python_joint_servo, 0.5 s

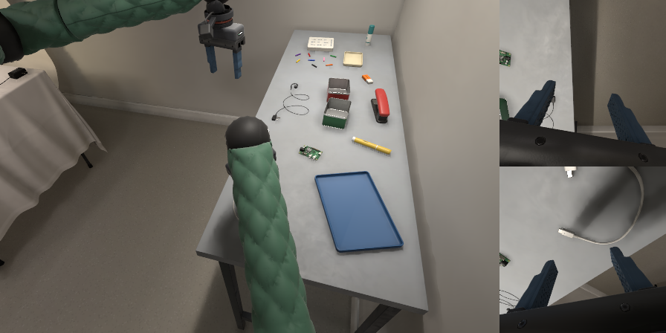R joints 32 -7 -63 92 22 -91 -26, 589 365 883, 19 29 -94, -97 -6 -21, 70. L joints 19 71 -17 107 74 -98 53, 645 610 1059, -1 -1 -100, -53 85 0, 70. Torso joints 829. Camera 370 -62 1427, 30 62 -72, 87 -48 -5
right.servo_j([0.556, -0.115, -1.096, 1.611, 0.391, -1.586, -0.453])
right.gripper.move(0.070)
left.servo_j([0.335, 1.246, -0.296, 1.863, 1.292, -1.709, 0.928])
left.gripper.move(0.070)
torso.move(0.829)

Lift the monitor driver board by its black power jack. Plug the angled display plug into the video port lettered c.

right.servo_j([0.456, -0.008, -0.971, 1.717, 0.538, -1.436, -0.498])
right.gripper.move(0.034)
left.servo_j([0.455, 0.963, -0.386, 1.743, 1.050, -1.785, 1.630])
left.gripper.move(0.066)
